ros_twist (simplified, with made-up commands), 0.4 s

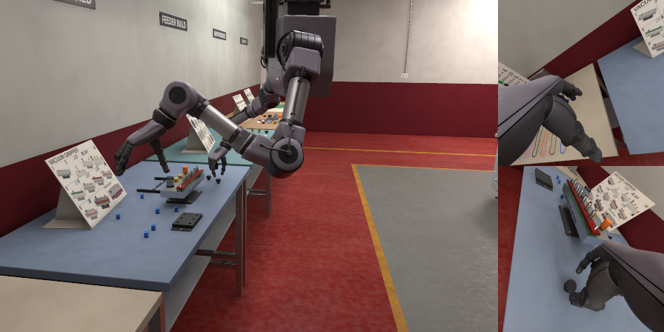R 261 -619 52, 0 0 -100, 83 55 0, 22, tips 15 21 124, 23 72 126, 5 43 74, -11 40 66, -27 38 59. L 498 375 335, 0 0 -100, -100 0 0, 96, tips 15 12 123, 26 -105 124, 5 -106 125, -16 -106 122, -40 -102 103. Base. Camera 343 1475 615, -11 -96 -24, -99 11 1

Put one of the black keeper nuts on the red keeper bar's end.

right_twist: {linear: {x: 0.001, y: 0.000, z: -0.059}, angular: {x: 0.00, y: 0.00, z: 0.00}}
right_gripper: {position: 0.014}
right_thumb: {thumb_x: 0.001, thumb_y: 0.015, thumb_z: 0.001}
right_index: {index_x: -0.002, index_y: -0.018, index_z: 0.000}
right_middle: {middle_x: 0.000, middle_y: 0.000, middle_z: 0.000}
right_ring: {ring_x: 0.000, ring_y: 0.000, ring_z: 0.000}
right_little: {little_x: 0.000, little_y: 0.000, little_z: 0.000}
left_twist: {linear: {x: 0.000, y: 0.000, z: 0.000}, angular: {x: 0.00, y: 0.00, z: 0.00}}
left_gripper: {position: 0.096}
left_thumb: {thumb_x: 0.000, thumb_y: 0.000, thumb_z: 0.000}
left_index: {index_x: 0.000, index_y: 0.000, index_z: 0.000}
left_middle: {middle_x: 0.000, middle_y: 0.000, middle_z: 0.000}
left_ring: {ring_x: 0.000, ring_y: 0.000, ring_z: 0.000}
left_little: {little_x: 0.000, little_y: 0.000, little_z: 0.000}
cmd_vel: {linear: {x: 0.000, y: 0.000}, angular: {z: 0.000}}
